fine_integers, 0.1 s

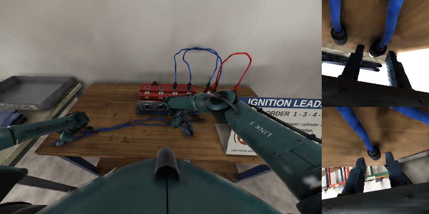R 440 -154 27, -44 -63 -64, 82 -58 1, 32. L 360 559 24, -22 75 -63, -96 -28 1, 37. Base. Head 2 47. Camera 109 3 572, 69 3 -73, 4 -100 0
43984,-15358,2670,22502,11578,-10461,3223,36041,55863,2408,-19579,14719,9428,3655,0,0,0,388,8121

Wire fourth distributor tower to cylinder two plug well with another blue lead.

43992,-15337,1628,22508,11580,-10467,3222,36041,55871,1434,-19573,14729,9402,3655,4,12,-3,398,8118
